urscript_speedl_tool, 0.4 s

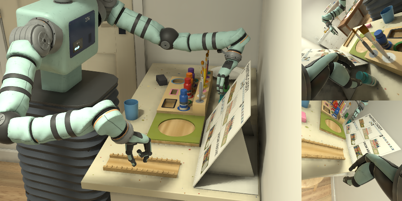R -55 659 960, 0 100 0, 87 0 50, 12, tips 13 22 104, 13 56 106, 5 36 62. L 260 657 1428, 0 100 -1, 53 0 85, 38, tips 12 -14 105, 18 -65 106, 4 -65 105. Base. Camera 780, -2 44 90, 100 3 0

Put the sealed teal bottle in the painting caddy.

speedl(in_tool([0.000, 0.000, 0.000, 0.00, 0.00, 0.00]), a=5) # right
rq_move(219) # right
set_thumb([0.000, 0.000, 0.000]) # right
set_index([0.000, 0.000, 0.000]) # right
set_middle([0.000, 0.000, 0.000]) # right
speedl(in_tool([0.002, 0.002, 0.056, -0.02, 0.01, 0.02]), a=5) # left
rq_move(139) # left
set_thumb([0.001, -0.006, -0.001]) # left
set_index([0.000, 0.006, 0.000]) # left
set_middle([0.000, 0.003, 0.000]) # left
set_base([0.000, 0.000, 0.000])
